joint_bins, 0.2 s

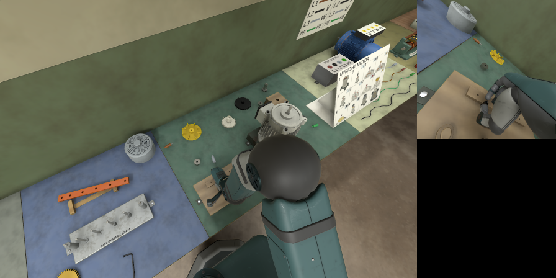R joints -76 48 127 -32 0, 155 448 797, 0 0 -100, 24 97 0, 5, tips 17 32 107, 18 62 108, 7 43 74. Torso joints 671. Base. Head 58 58. Camera -23 232 1609, 28 45 -85, 85 -53 0

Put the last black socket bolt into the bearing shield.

128 128 128 128 128 9 128 130 128 128 126 128 128 128 128 128 128 128 128 128 128
